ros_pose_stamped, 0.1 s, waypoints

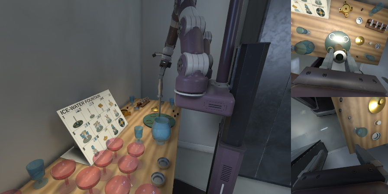R 194 -475 245, 0 1 -100, 100 4 0, 94. L 322 -127 361, 24 4 -97, 20 -98 0, 37. Base. Camera -31 761 507, 45 -84 -30, -88 -48 1
right_pose: {position: {x: 0.1935, y: -0.4747, z: 0.2451}, orientation: {x: -0.693, y: -0.721, z: -0.003, w: 0.005}}
right_gripper: {position: 0.0940}
left_pose: {position: {x: 0.3223, y: -0.1269, z: 0.3614}, orientation: {x: -0.988, y: -0.098, z: -0.120, w: 0.010}}
left_gripper: {position: 0.0365}
base: {forward: 0.0000, left: 0.0000, turn_left: 0.000}

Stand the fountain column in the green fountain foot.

right_pose: {position: {x: 0.1927, y: -0.4747, z: 0.2453}, orientation: {x: -0.693, y: -0.721, z: -0.003, w: 0.005}}
left_pose: {position: {x: 0.3219, y: -0.1267, z: 0.3512}, orientation: {x: -0.988, y: -0.098, z: -0.120, w: 0.009}}
left_gripper: {position: 0.0267}
base: {forward: 0.0003, left: 0.0005, turn_left: 0.001}
